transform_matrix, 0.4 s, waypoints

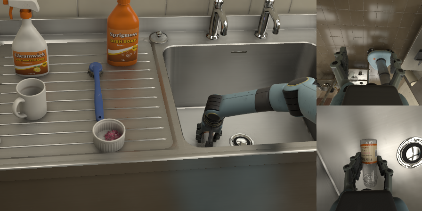R 147 -796 632, -7 -33 -94, -97 25 -2, 40. L 613 242 884, -3 0 -100, 0 -100 0, 104. Camera 603 470 1959, -15 -73 -67, -99 14 7
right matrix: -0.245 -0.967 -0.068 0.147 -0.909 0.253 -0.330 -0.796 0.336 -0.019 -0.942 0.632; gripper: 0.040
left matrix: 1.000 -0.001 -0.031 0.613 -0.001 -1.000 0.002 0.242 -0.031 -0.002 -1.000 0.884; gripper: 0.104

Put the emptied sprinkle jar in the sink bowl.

right matrix: -0.242 -0.967 -0.076 0.146 -0.910 0.253 -0.327 -0.794 0.336 -0.010 -0.942 0.628; gripper: 0.070
left matrix: 0.999 -0.001 -0.032 0.613 0.000 -1.000 0.003 0.241 -0.032 -0.003 -0.999 0.884
